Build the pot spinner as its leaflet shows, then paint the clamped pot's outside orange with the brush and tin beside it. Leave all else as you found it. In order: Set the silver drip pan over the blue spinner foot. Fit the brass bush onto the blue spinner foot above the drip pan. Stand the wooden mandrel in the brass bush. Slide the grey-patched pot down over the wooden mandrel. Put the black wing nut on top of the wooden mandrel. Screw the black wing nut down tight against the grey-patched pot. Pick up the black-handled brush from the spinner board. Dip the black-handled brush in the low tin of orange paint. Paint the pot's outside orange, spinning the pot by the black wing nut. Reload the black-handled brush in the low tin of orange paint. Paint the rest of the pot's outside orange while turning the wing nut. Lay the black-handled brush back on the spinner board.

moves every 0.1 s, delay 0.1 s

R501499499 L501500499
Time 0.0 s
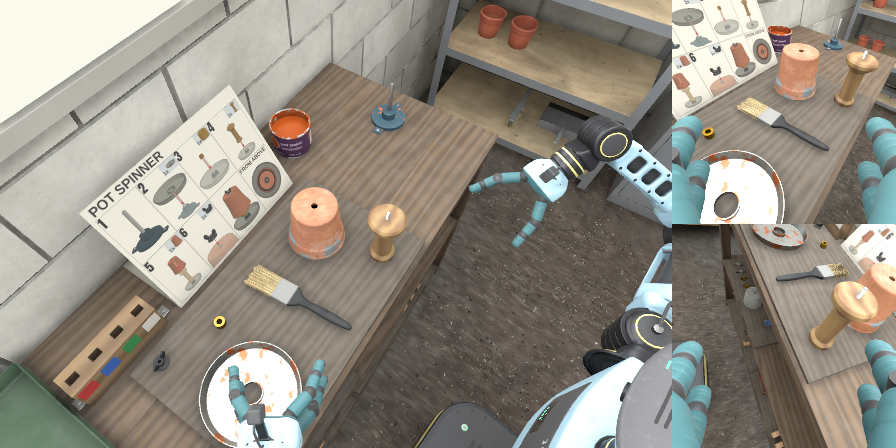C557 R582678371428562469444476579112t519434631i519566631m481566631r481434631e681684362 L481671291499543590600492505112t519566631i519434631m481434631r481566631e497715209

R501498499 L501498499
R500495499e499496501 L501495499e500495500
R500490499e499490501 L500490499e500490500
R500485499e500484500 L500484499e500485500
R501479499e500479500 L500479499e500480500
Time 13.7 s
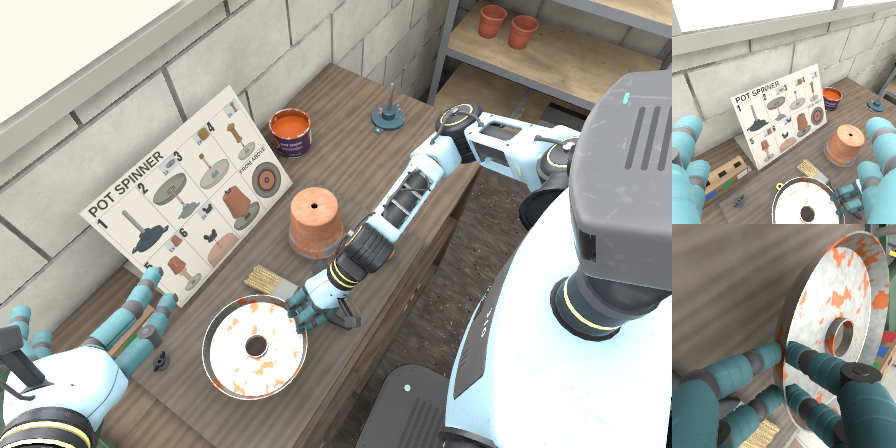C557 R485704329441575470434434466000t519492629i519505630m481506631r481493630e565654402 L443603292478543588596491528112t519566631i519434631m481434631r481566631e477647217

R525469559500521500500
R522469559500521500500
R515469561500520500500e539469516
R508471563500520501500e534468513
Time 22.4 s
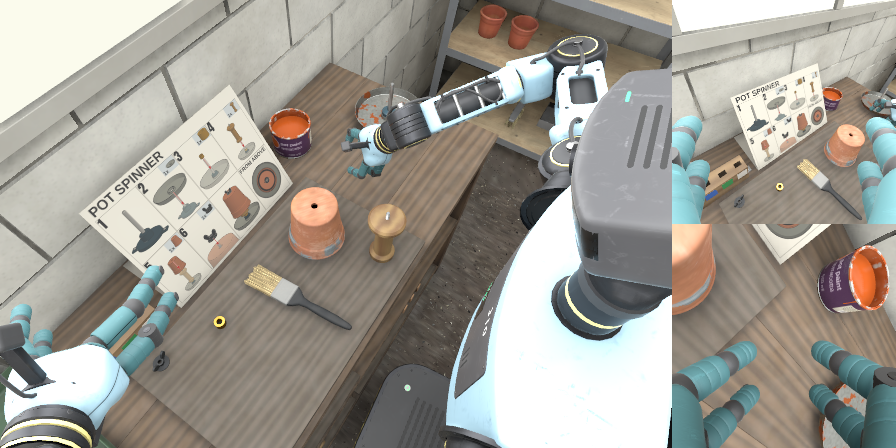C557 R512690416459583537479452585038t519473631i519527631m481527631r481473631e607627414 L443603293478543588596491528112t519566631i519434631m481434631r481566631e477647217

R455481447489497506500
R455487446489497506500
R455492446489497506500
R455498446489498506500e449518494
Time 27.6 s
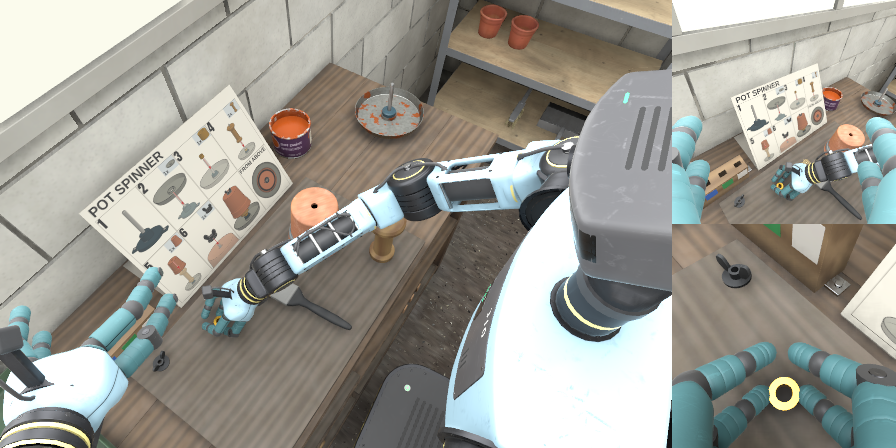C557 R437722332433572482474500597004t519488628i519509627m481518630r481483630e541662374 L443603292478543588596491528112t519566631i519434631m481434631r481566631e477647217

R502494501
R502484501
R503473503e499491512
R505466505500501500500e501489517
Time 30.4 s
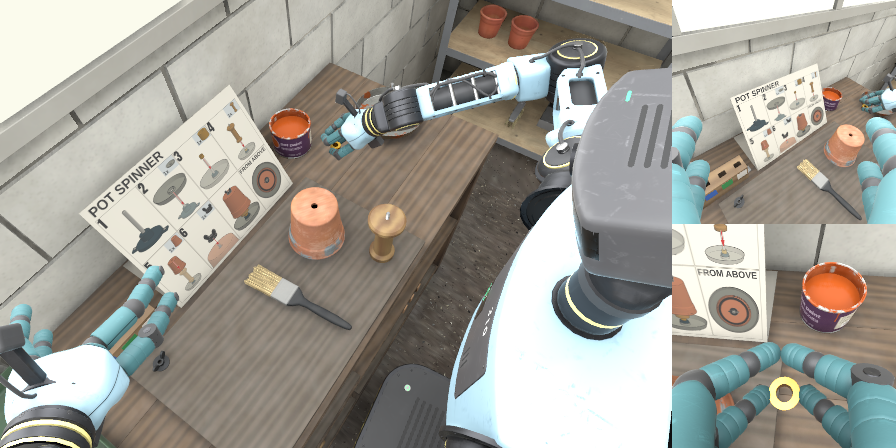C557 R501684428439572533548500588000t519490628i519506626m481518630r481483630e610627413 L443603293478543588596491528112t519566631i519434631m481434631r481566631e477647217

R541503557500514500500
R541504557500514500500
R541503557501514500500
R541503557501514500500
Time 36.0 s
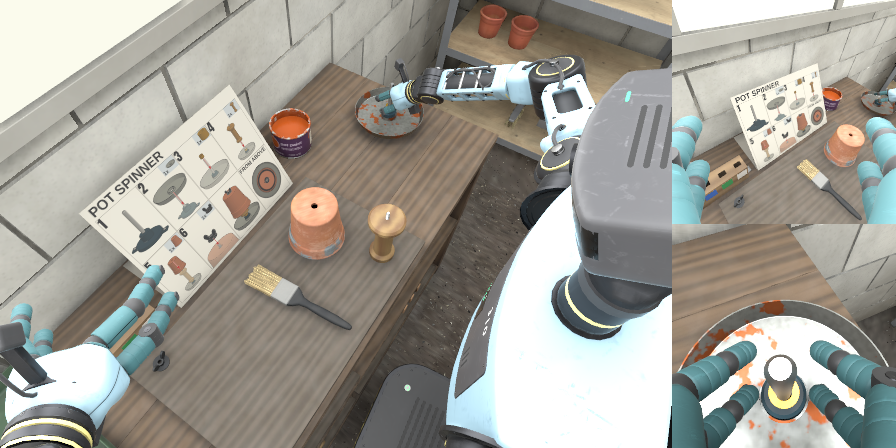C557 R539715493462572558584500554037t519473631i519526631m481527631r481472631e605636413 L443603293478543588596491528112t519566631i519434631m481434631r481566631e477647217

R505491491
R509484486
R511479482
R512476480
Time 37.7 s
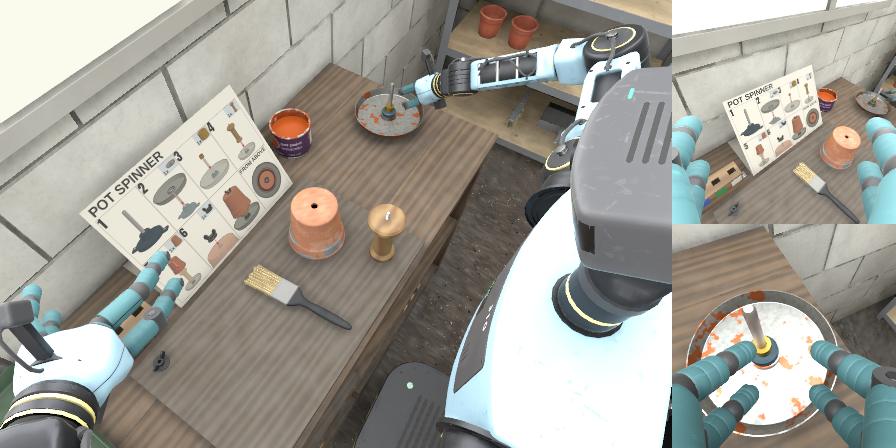C557 R556701484465572560587500550037t519473631i519527631m481527631r481473631e623620410 L444603300483543589597491523112t519566631i519434631m481434631r481566631e476647222

B498477440
B498480446
B499486461
B500493480
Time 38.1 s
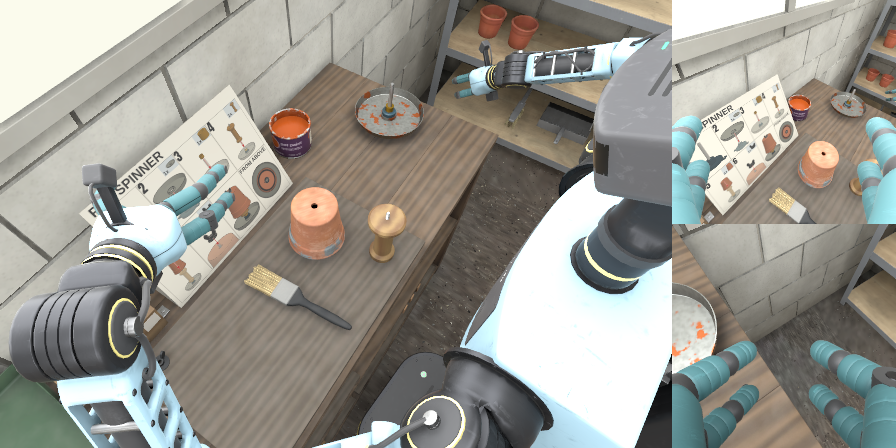C557 R594703494475572565593501536037t519473631i519527631m481527631r481473631e647620409 L454603331497543590599492507112t519566631i519434631m481434631r481566631e471647246

R497495495501501500500 B501495486
B502491475
B502485457
B503480444
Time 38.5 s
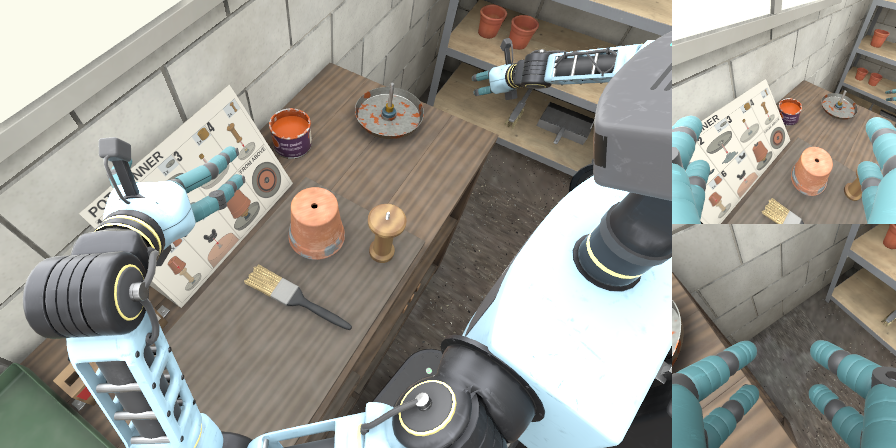C557 R607701493480571567596500529037t519473631i519527631m481527631r481473631e656620407 L456603339503543590600491501112t519566631i519434631m481434631r481566631e470647256

B503478441
B503479446
B502485460
B501492479
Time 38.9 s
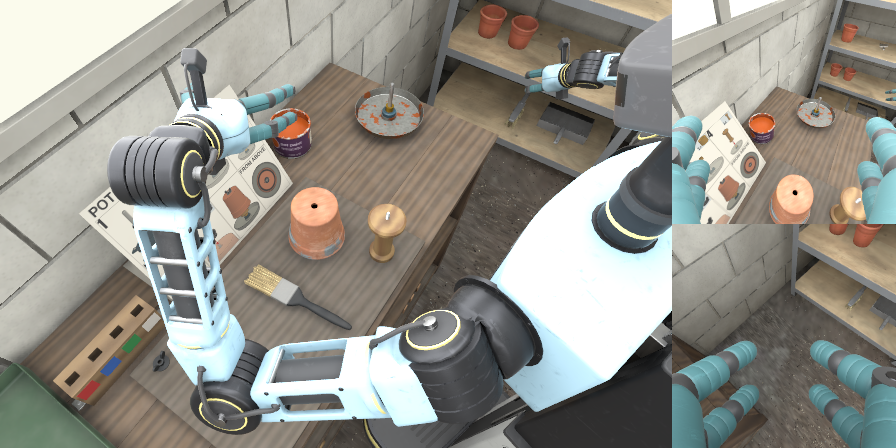C557 R645703496490572569599501513037t519473631i519527631m481527631r481473631e677620401 L472603369517543588599492485112t519566631i519434631m481434631r481566631e470647282

hold
hold
hold
hold
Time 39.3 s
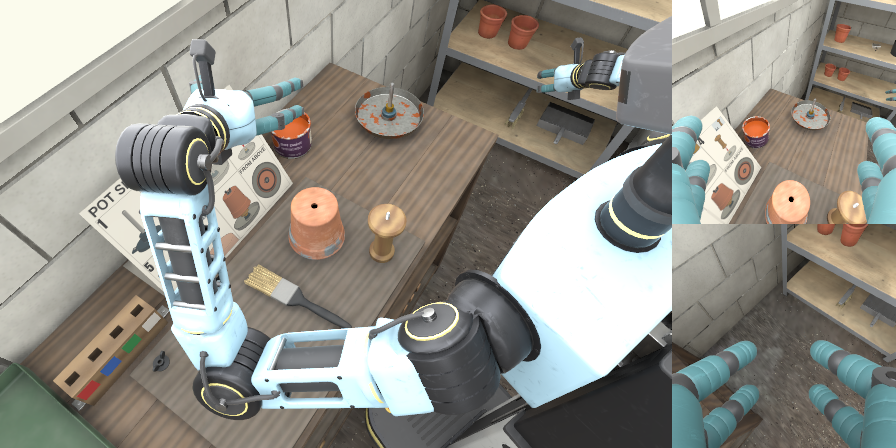C557 R648701495492571569599501511037t519473631i519527631m481527631r481473631e682620399 L472603370519543588598491483112t519566631i519434631m481434631r481566631e471647287

hold
hold
hold
hold
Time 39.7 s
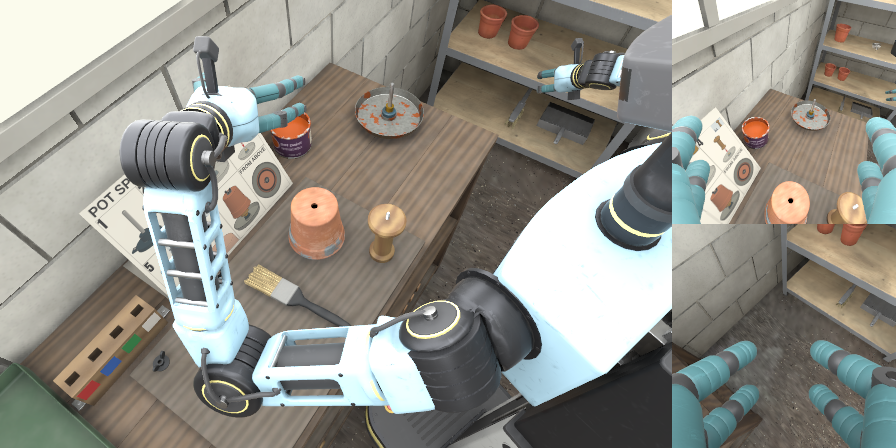C557 R649702495492572569599501511037t519473631i519527631m481527631r481473631e682620400 L474603371519543588598492483112t519566631i519434631m481434631r481566631e471647288

hold
hold
hold
R493498491500497500500t500496500i500504500m500504500r500497500
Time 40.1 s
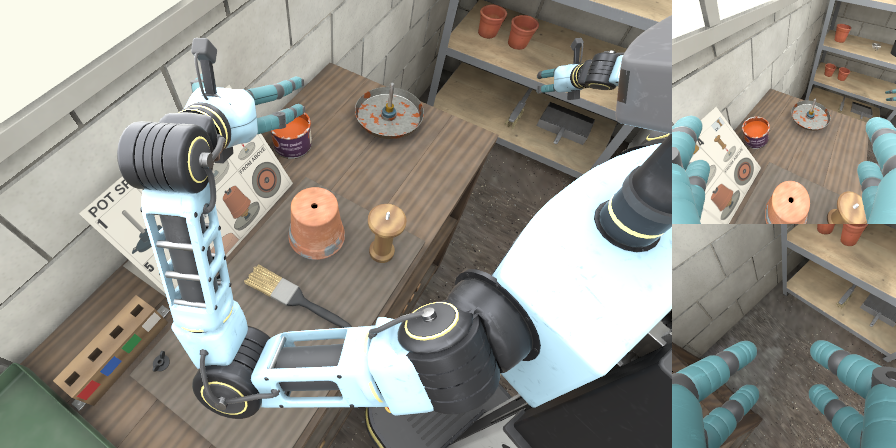C557 R649702495492572569599501511037t519473631i519527631m481527631r481473631e682620400 L473603371519543588598491483112t519566631i519434631m481434631r481566631e471647288

R483495482500493499500t500484500i500516500m500516500r500485500
R471492469500488499500t500473500i500527500m500527500r500473500
R461491460499484499500t500475500i500526500m500525500r500474500
R455490454499481499500
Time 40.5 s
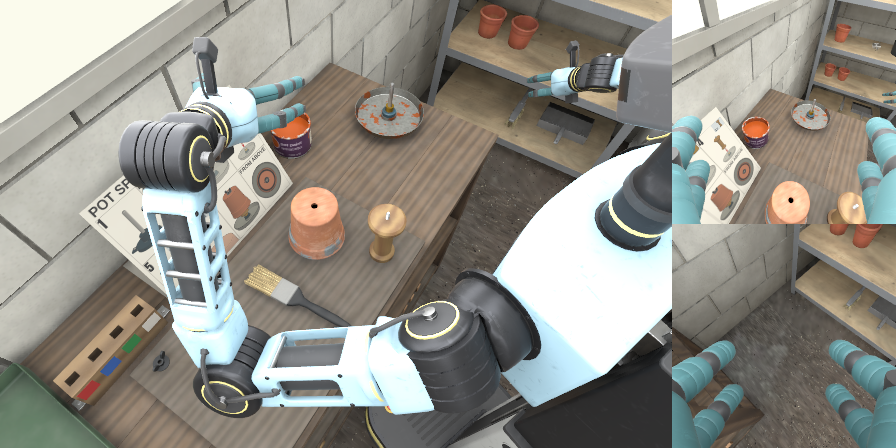C557 R643700489487572568598500519076t519452632i519545632m481545632r481455632e683618398 L473603371519543588598492483112t519566631i519434631m481434631r481566631e471647288

R452490451498480499500
R451489450498479499500t500499500
R451489450498479499500
R451489450499479499500m500501500
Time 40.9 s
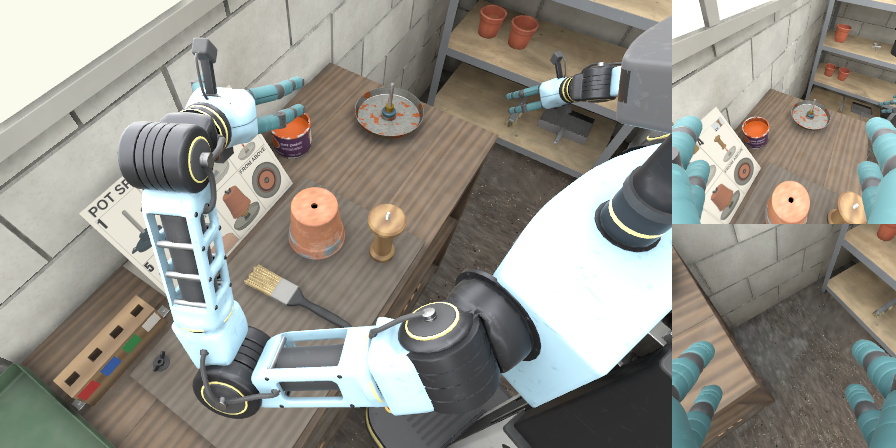C557 R627697474473573563591498540098t519443631i519557631m481556631r481443631e685612395 L473603371519543588598491483112t519566631i519434631m481434631r481566631e471647288

R451490450499479499500
R451490450499479499500
R451490451498479498500
R450489451498479498500
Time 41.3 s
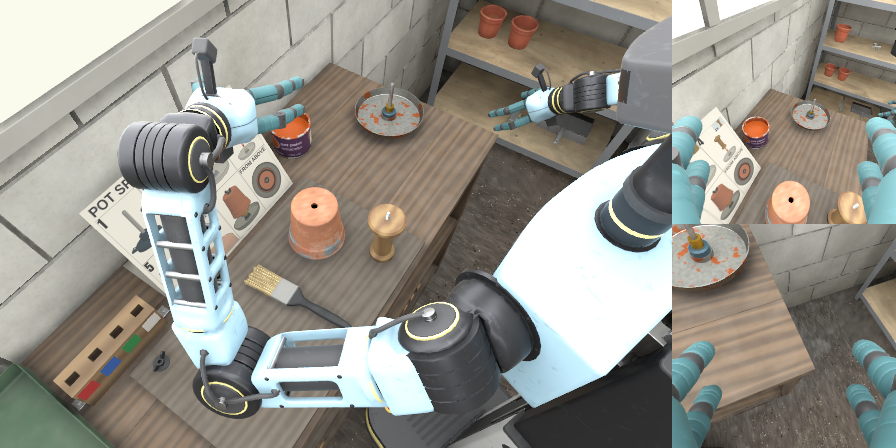C557 R611694457461574555580497560098t519443631i519557631m481557631r481443631e685609394 L473603371519543588598491483112t519566631i519434631m481434631r481566631e471647288

R449489452498478499500
R447489454498478499500
R446488457499478499500
R444488461499478499500
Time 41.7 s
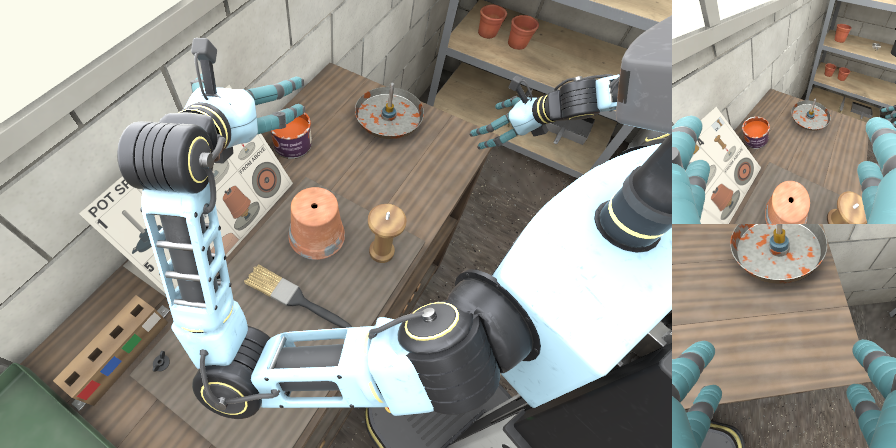C557 R594690442451576543563497578098t519443631i519557631m481557631r481443631e684610396 L473603371519543588598491483112t519566631i519434631m481434631r481566631e471647288

R442488463499478499500
R442489464498479499500
R443489462498479499500
R445489459499480499500
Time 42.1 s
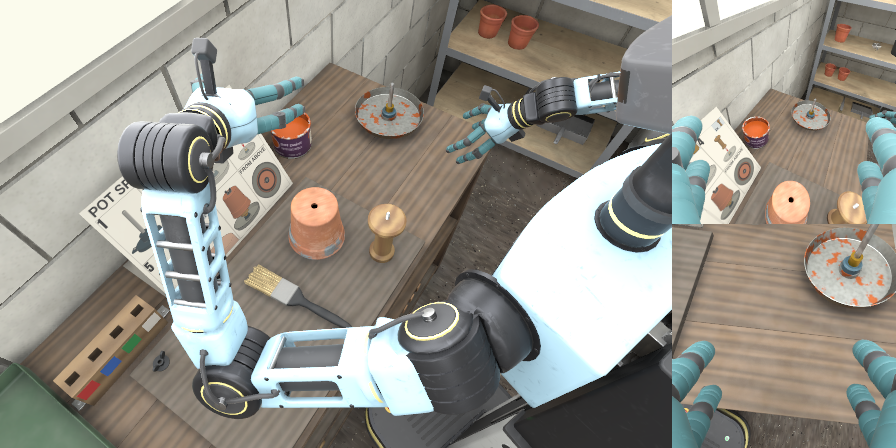C557 R575687430444578529542497591098t519443631i519557631m481557631r481443631e680623402 L473603371519543588598491483112t519566631i519434631m481434631r481566631e471647288

R448489455499481499500
R451489452499481499500
R454490449499481499500
R457490446499481499500e452534515
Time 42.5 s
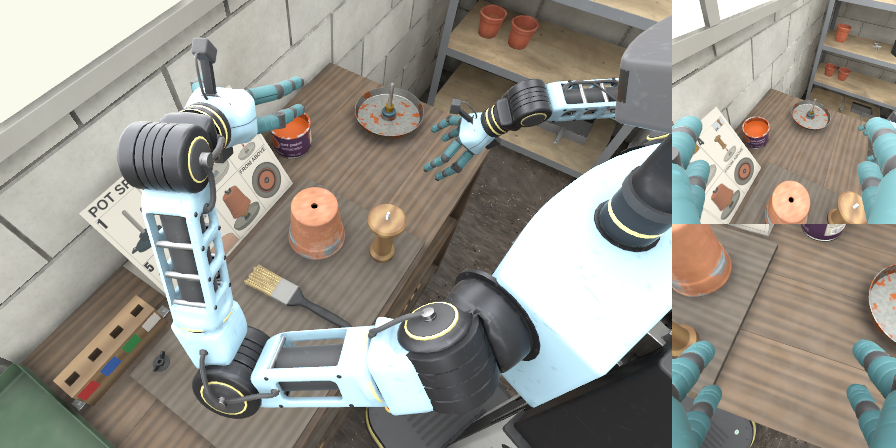C557 R557684415441579515521498598098t519443631i519557631m481557631r481443631e668640409 L473603371519543588598491483112t519566631i519434631m481434631r481566631e471647288

R460490444499481499500
R463489442499481499500
R465489441498481499500
R464489444498481499500
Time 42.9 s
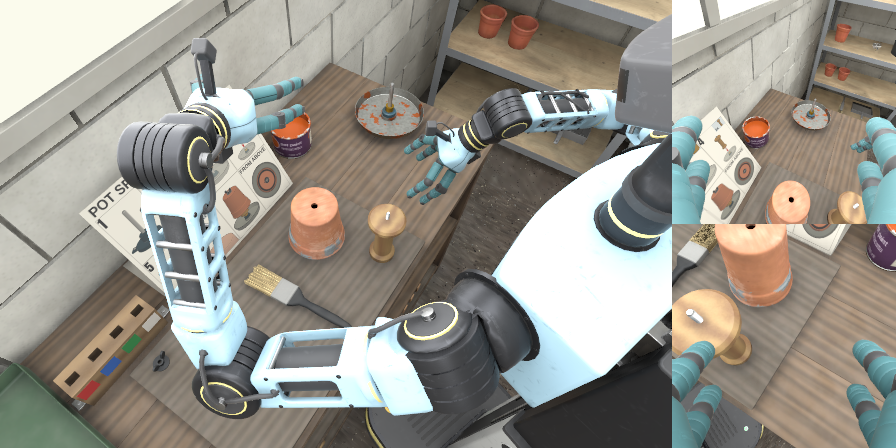C557 R544681396440580501500498600098t519443631i519557631m481557631r481443631e652651413 L473603371519543588598491483112t519566631i519434631m481434631r481566631e471647287

R462490448498481499500
R466491459499484499500
R473493469499487500500
R485495482
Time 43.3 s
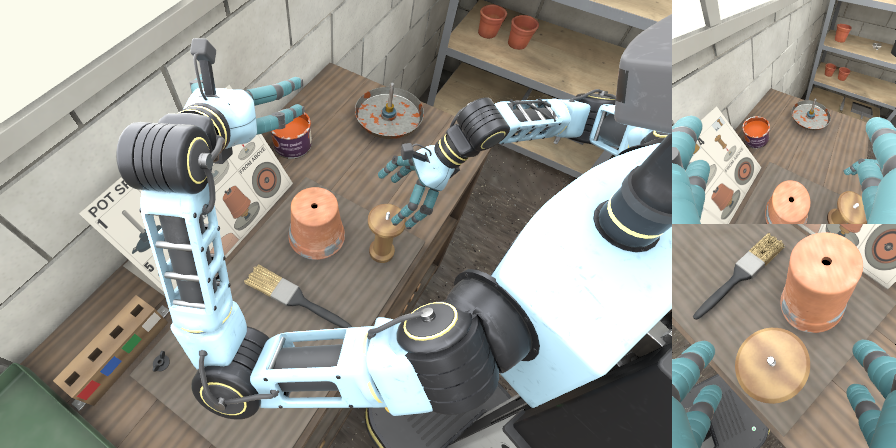C557 R532678380443581488480500598098t519443631i519557631m481557631r481443631e632657414 L473603371519543588598491483112t519566631i519434631m481434631r481566631e471647287

hold
hold
hold
R501500500500500500500
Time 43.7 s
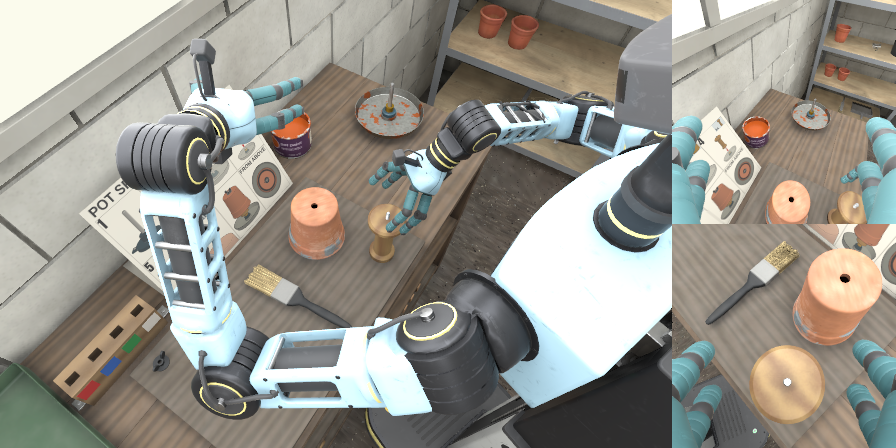C557 R529677376443581485475500597098t519443631i519557631m481557631r481443631e627658413 L473603371519543588598491483112t519566631i519434631m481434631r481566631e471647287

hold
hold
R501506501
R500513502
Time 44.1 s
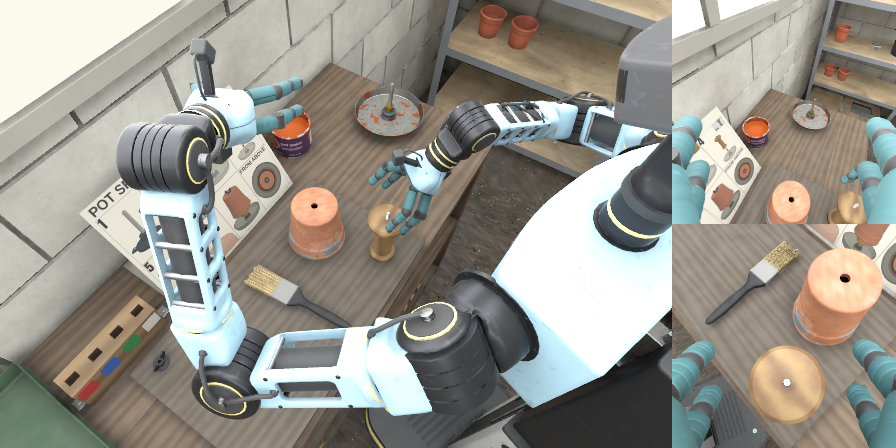C557 R529677376443581485475500597098t519443631i519557631m481557631r481443631e626658413 L473603371519543588598491483112t519566631i519434631m481434631r481566631e471647287

R499519502501500500500
R498520501e503503498
R497520500
R497519499
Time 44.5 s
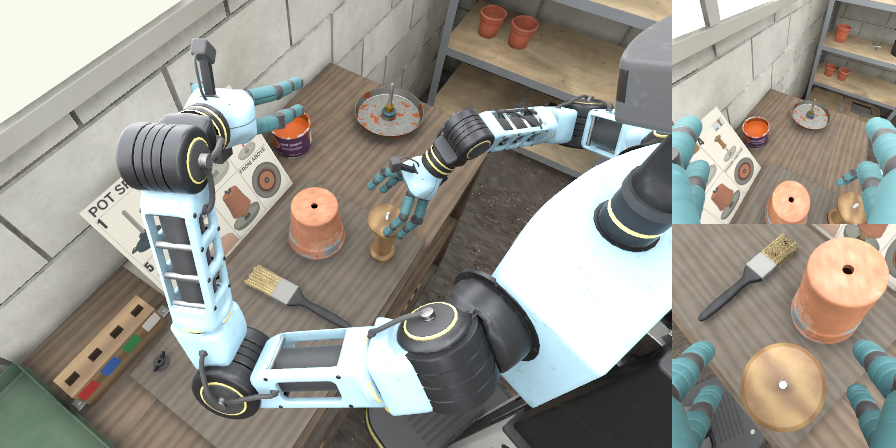C557 R528683377443581486475500597098t519443631i519557631m481557631r481443631e627659413 L473603371519543588598491483112t519566631i519434631m481434631r481566631e471647287

R497518498
R497515498
R499510499
hold
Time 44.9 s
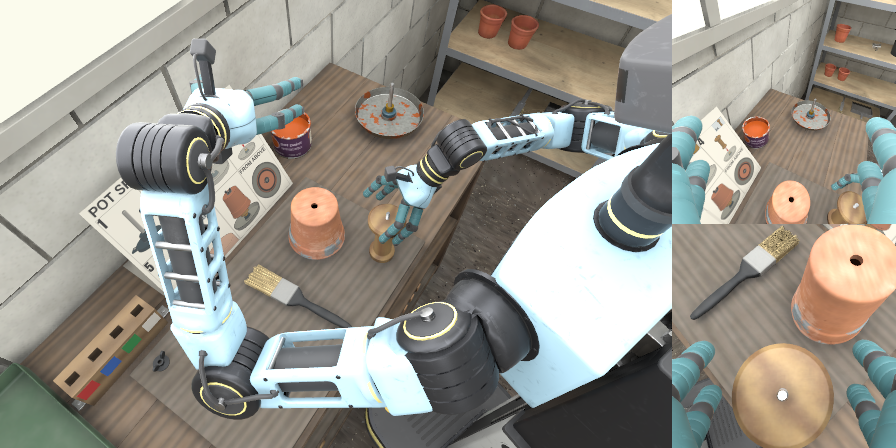C557 R526689377443581486475500597098t519443631i519557631m481557631r481443631e627660411 L473603371519543588598491483112t519566631i519434631m481434631r481566631e471647287

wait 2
R501500499
hold
Rt500511500i500489500m500489500r500511500
R501500500
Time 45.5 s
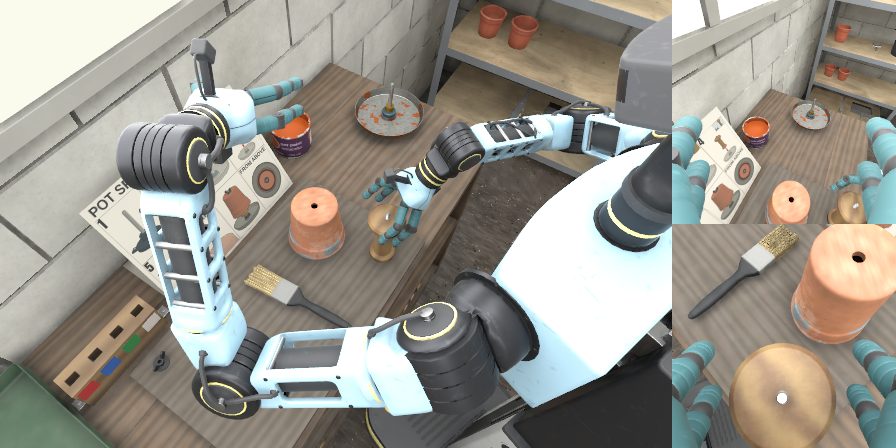C557 R526690377443581486475500597097t519444631i519557631m481557631r481443631e628661411 L473603371519543588598491483112t519566631i519434631m481434631r481566631e471647287

Rt500511500i500489500m500489500r500511500
Rt500511500i500489500m500489500r500511500
Rt500510500i500489500m500501500r500498500
Rt500501500i500497500m500495500r500505500
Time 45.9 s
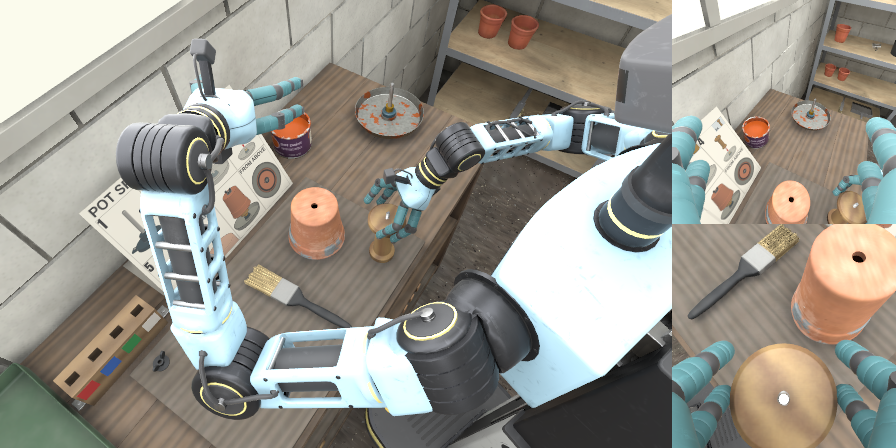C557 R526690377443581486475500597067t519459632i519543632m481547631r481452631e627661411 L473603371519543588598491483112t519566631i519434631m481434631r481566631e471647287

Rt500505499i500488499m500482499r500519499
Rt500514498i500475496m500467496r500534496
Rt500521496i500467492m500459492r500542492
Rt500514497i500477493m500461492r500540493
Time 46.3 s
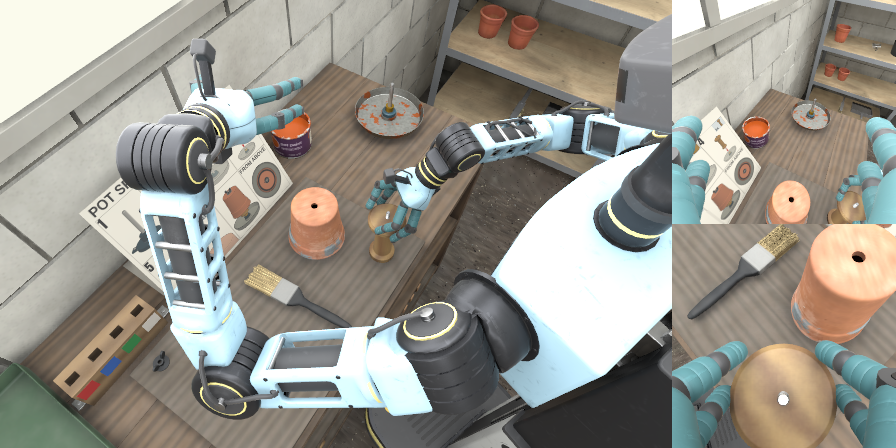C557 R526690377443581486475500597038t519471630i519524630m481545631r481453631e628661411 L473603371519543588598491483112t519566631i519434631m481434631r481566631e471647287

R502500500t500490502i500517503m500490500r500512500
R503501500i500525505m500488500r500514500
Rt500487502m500486499r500517499
Rm500484499r500519499
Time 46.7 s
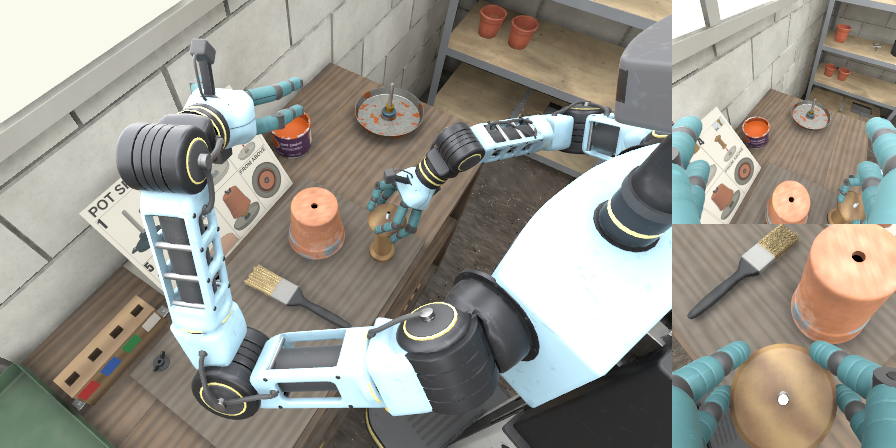C557 R526690377443581486475500597047t519467631i519529631m481546631r481453631e628661411 L473603371519543588598491483112t519566631i519434631m481434631r481566631e471647287

Rm500482499r500521499
R501500501m500480499r500523498
Rm500478498r500525498
Rm500476498r500526497
Rm500474498r500528497
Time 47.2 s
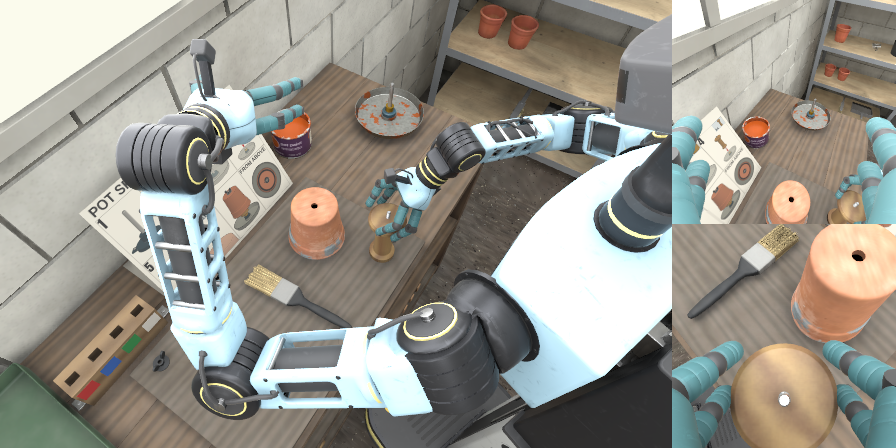C557 R526690377443581486475500597056t519464631i519535631m481546631r481454631e628661411 L473603371519543588598491483112t519566631i519434631m481434631r481566631e471647287

Rm500473497r500530496
Rm500471497r500532496
Rm500469496r500534495
R502497500m500467495r500535494
R502487500m500466495r500537494
R502476501m500464494r500539493
R502468505500501501500m500462493r500540492
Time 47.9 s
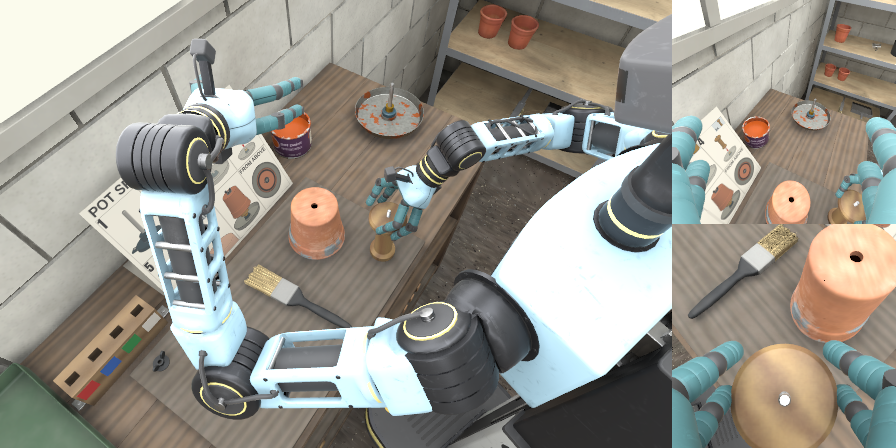C557 R527688377443581486475500597056t519464631i519535631m481546631r481454631e628661411 L473603371519543588598491483112t519566631i519434631m481434631r481566631e471647287

R503468514500504500500m500461493r500541491
R506472532500509500500m500459492r500543491
R508478549500514500500m500458491r500544490
R511482562500517500500m500456490r500546489
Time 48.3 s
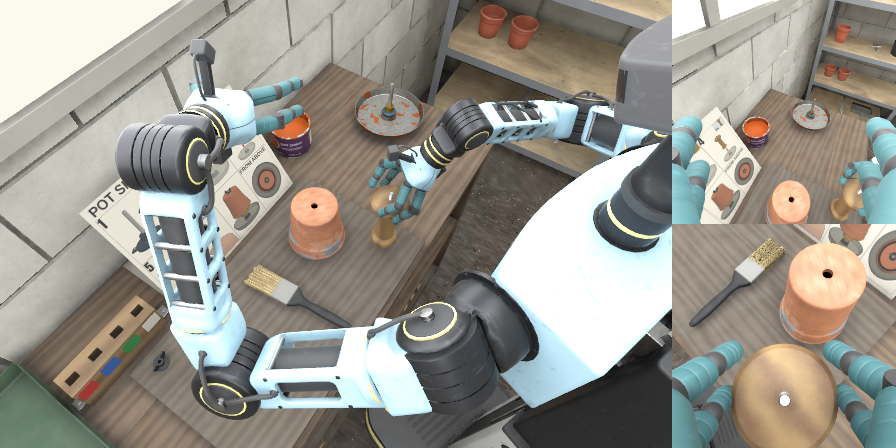C557 R527678383443581489481500598056t519464631i519535631m481546631r481455631e627657414 L473603370519543588598491483112t519566631i519434631m481434631r481566631e471647287

R512485567500518500500m500455489r500547488
R512485569500519500500m500453488r500548488e520484508
R511485569501519500500m500452488r500549487e516483508
R511485570501520500500m500451487
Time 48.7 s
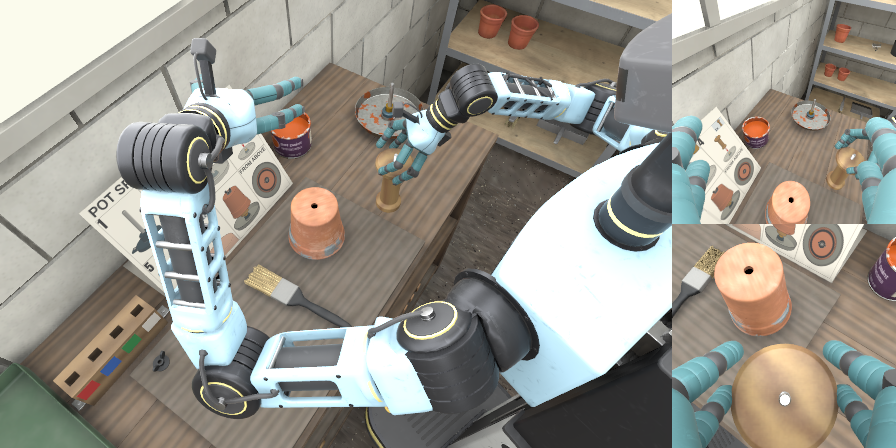C557 R530674406441581500501501600056t519464631i519535631m481546631r481455631e634653416 L473603371519543588598491483112t519566631i519434631m481434631r481566631e471647287

R511485570501520500500
R512485570501520500500
R512485570501519500500
R512485569501519500500
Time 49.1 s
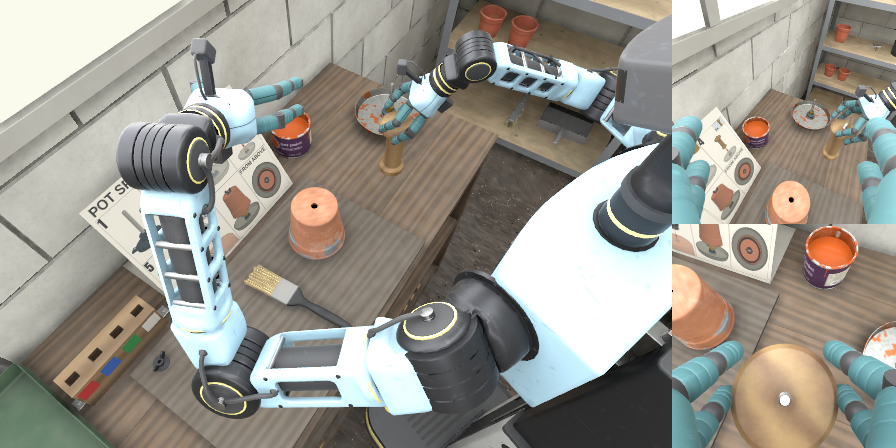C557 R534669429443581513523500597056t519464631i519535631m481546631r481455631e638648418 L473603371519543588598491483112t519566631i519434631m481434631r481566631e471647288

R511485569501519500500
R511485569501520500500
R511485569501520500500
R511485569501520500500
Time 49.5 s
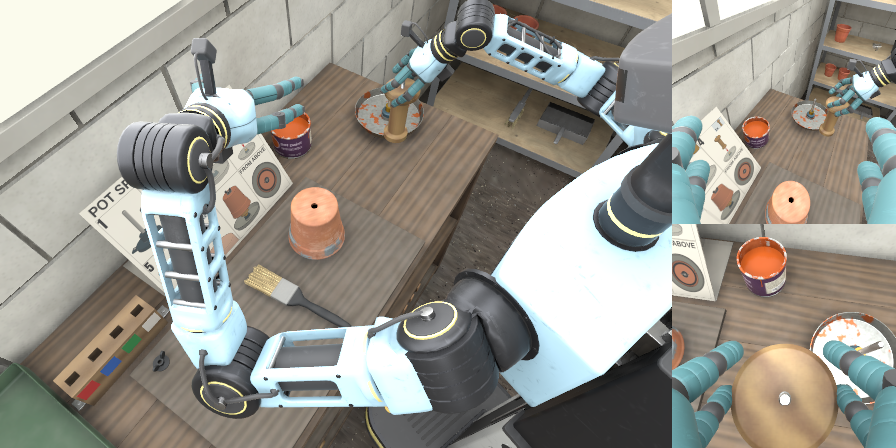C557 R537664453447581525543500590056t519464631i519535631m481546631r481455631e637645420 L473603371519543588598491483112t519566631i519434631m481434631r481566631e471647287

R511485568501520500500
R510485568501519500500
R510486564501518500500
R508488552501515500500
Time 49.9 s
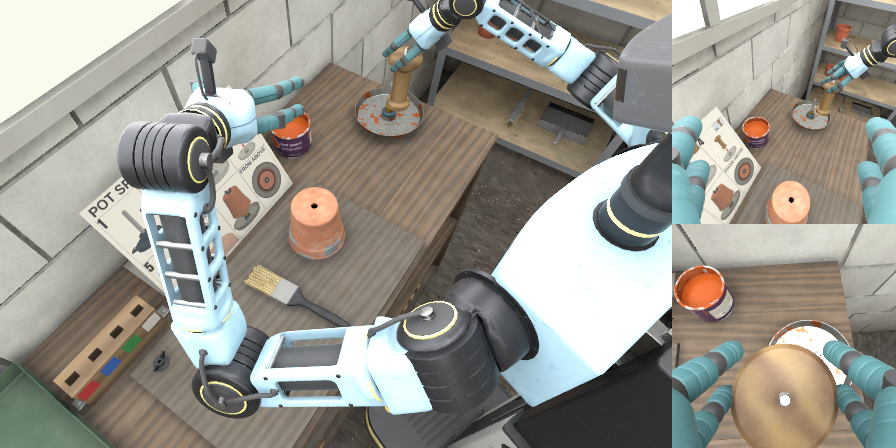C557 R540660476454581536562501579056t519464631i519535631m481546631r481455631e630641422 L473603371519543588598491483112t519566631i519434631m481434631r481566631e471647287

R506490537501511500500
R504493520502507500500
R502496508e494493502
hold
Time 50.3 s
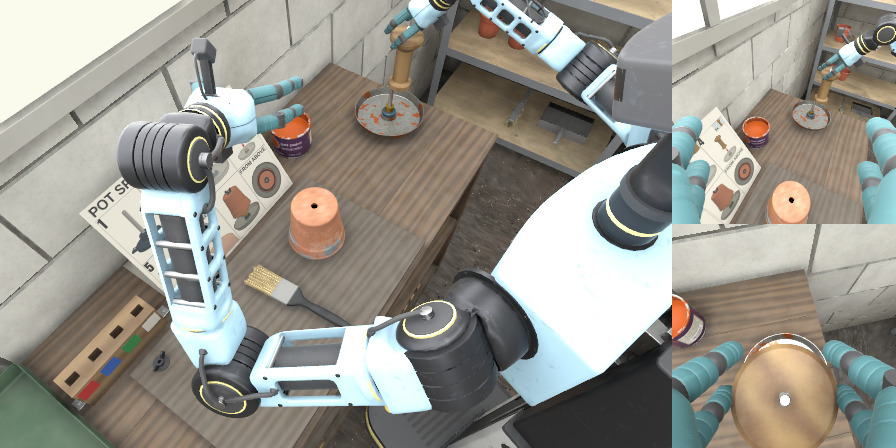C557 R542657489459581541571500570056t519464631i519535631m481546631r481455631e624637423 L473603371519543588598491483112t519566631i519434631m481434631r481566631e471647287

hold
hold
R495500504
R491501508500499500500
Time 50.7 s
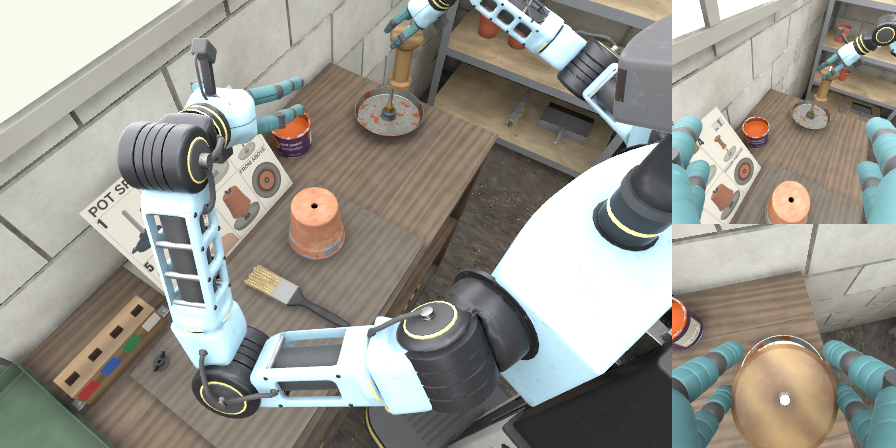C557 R542657489459581542571500570056t519464631i519535631m481546631r481455631e624636423 L473603371519543588598491483112t519566631i519434631m481434631r481566631e471647287

R488503510
R490505508
R494507505500500500500
R498509502
